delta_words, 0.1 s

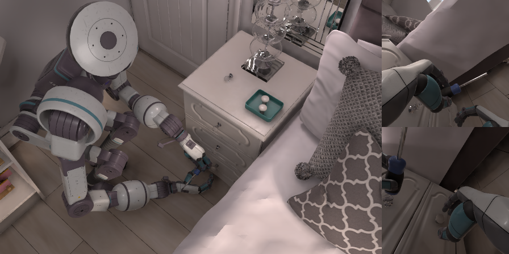R 25 1842 978, 65 -1 76, 75 17 -64, 48, tips 21 23 153, 33 92 154, 9 92 154. L 6 1671 925, 31 94 -16, -72 34 60, 25, tips 21 -33 153, 33 -77 154, 9 -80 154. Base. Camera 2018, -2 82 57, 100 3 0

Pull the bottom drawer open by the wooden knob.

R right 8 away 1 open 1t500499500i500501500m500500500 L right 0 close 15t503462485i498517494m499518492 B500500500
